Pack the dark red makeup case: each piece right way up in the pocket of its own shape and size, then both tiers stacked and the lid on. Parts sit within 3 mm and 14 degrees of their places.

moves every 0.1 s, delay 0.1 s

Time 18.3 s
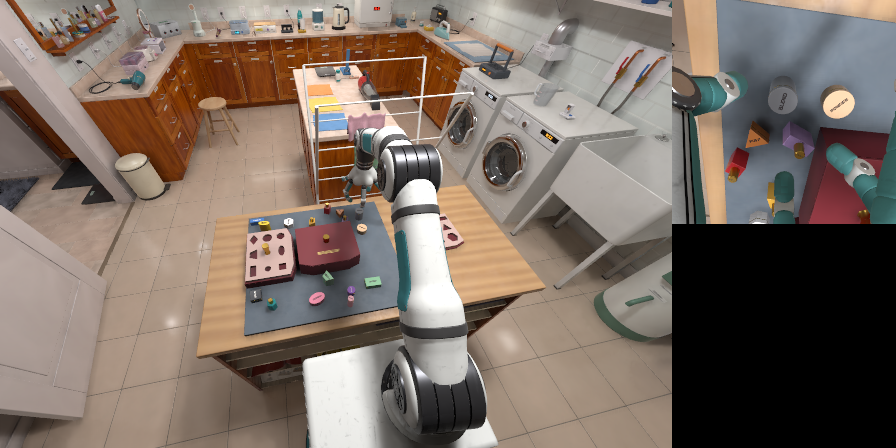C549 R523673436500600500442500419074t500448646i613464629m524533647r476534647l390464631e531572341

Rt500511500m494491500r507491500
Rt500511500m497496500r503495500
Rt500511500m498497500r502496500
Rt500511500
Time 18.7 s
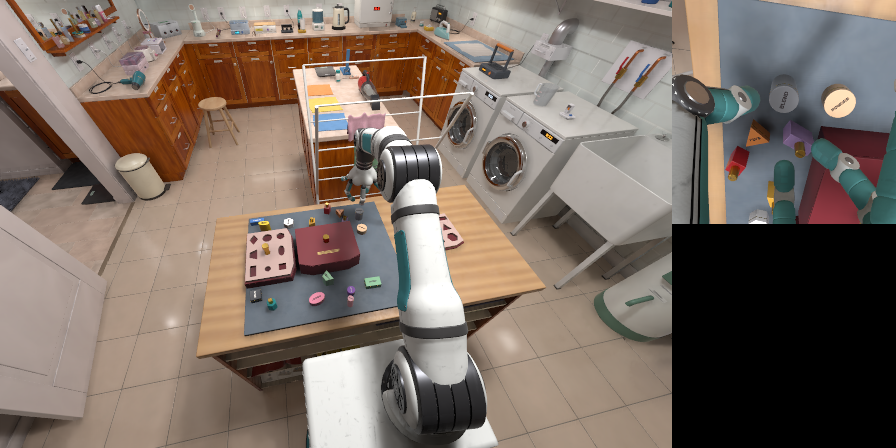C549 R523673436500600500442500419051t500461646i613464629m518525647r482525647l389464631e531572341

R502498499t500502499i499500501m497496499r503496499l498500498
Rt500501500m499499500r501499500
Rt500502500
hold
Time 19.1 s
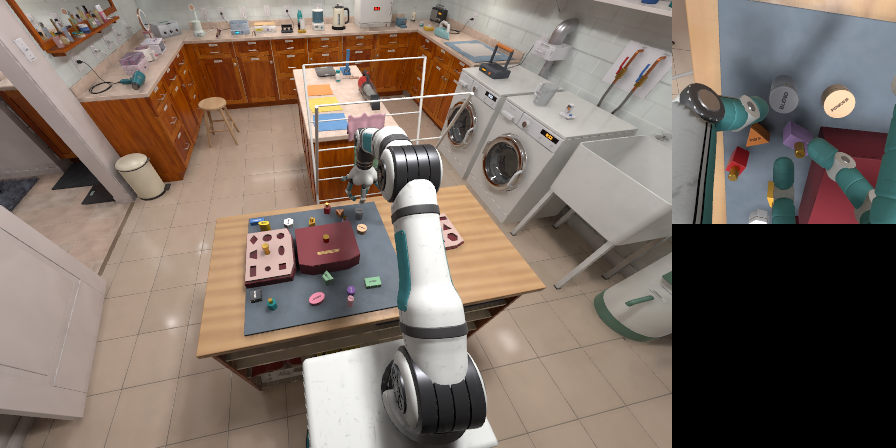C549 R523673436500600500441500419043t500467646i613464629m516523647r484522647l390464632e531572341

Rt500501500m500500499r500500499l497499497
Rt500502500i500500499m500501500r500501500l496499496
R501501499
R500503499l497499497
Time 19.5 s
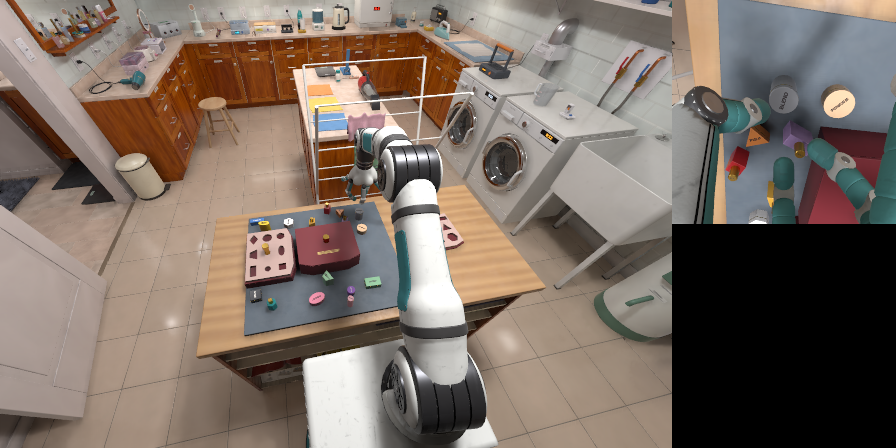C549 R523673436500600500441500419041t500470646i612464630m516523646r484523647l390465632e531572341

R500510498
R500518499i500500501
R501527499
R501531499i500500501
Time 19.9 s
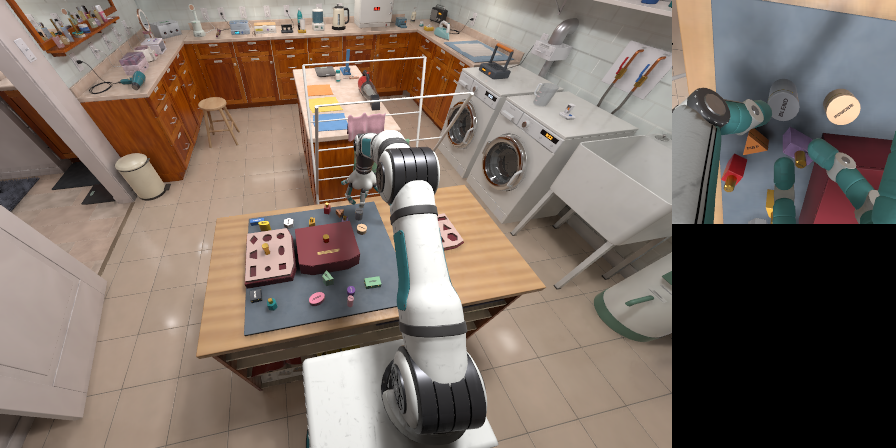C549 R523681436500600500442500419041t500471646i613463629m516523647r484523647l390465632e531575343

R501530499
R501525499
R501516499
R501508499m500499500r501499500
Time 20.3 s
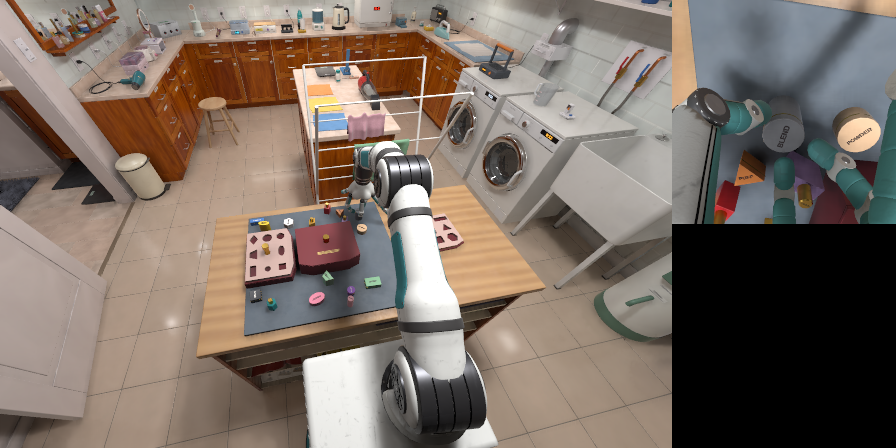C549 R523692436500600500442500419041t500471646i611464631m516523647r484523647l390465632e531581346

R500502499t500504500m498496500r503496500
R500500499r503495500
Rt500504500m497496500r503495500
Rt500504500m497496500r503495499
